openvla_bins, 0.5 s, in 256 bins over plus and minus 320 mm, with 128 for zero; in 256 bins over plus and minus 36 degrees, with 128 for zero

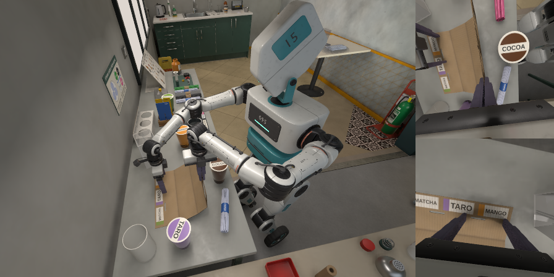R -237 232 1020, 5 74 67, -22 -65 73, 108. L -26 171 847, 4 74 67, 98 -17 13, 2. Base. Camera 862, -5 -74 -68

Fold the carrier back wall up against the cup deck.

128 128 128 128 128 128 221 113 121 117 131 135 121 2 128 128 128
